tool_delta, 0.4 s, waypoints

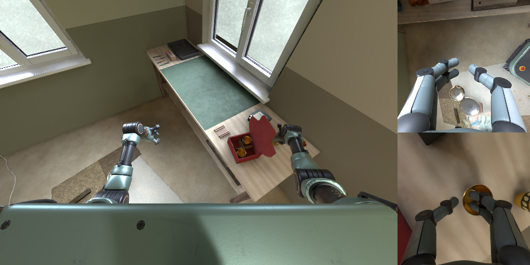R 509 795 434, 17 94 29, 98 -18 0, 18, tips 0 -18 145, 12 17 146, -12 17 147. L -275 733 427, 14 92 36, 48 25 -84, 17, tips 0 18 146, 12 -17 147, -12 -17 147. Base. Head 0 57. Camera 848, 0 85 53, 100 1 0

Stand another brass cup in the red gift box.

R500500500500500500487t500508500i500493500m500491500 L500500500500500500501t500500500i500500500m500500500 B500500500
